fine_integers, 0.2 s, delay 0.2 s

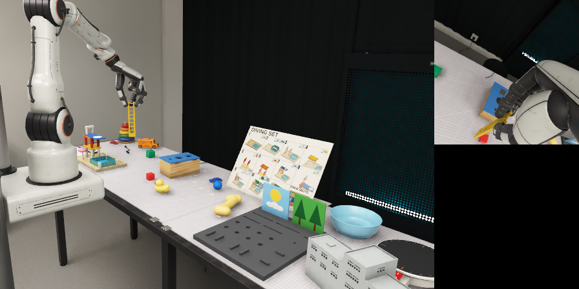R 512 287 357, -1 -2 -100, 98 -19 -1, 15, tips 22 46 177, 32 73 176, 10 91 178, -15 61 79, -31 60 72. Base. Camera -312 -1175 587, 67 70 -25, 73 -68 3
51179,28745,35658,24160,19948,-357,1470,2203,4575,17686,3230,7253,17647,952,9096,17810,-1463,6120,7935,-3134,5986,7239,0,0,0

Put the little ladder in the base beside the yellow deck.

49902,39284,36783,22921,21548,-144,53,2218,5277,17483,3225,7236,17640,917,8372,17546,-1498,6171,7895,-3069,5975,7240,1,-2,-1
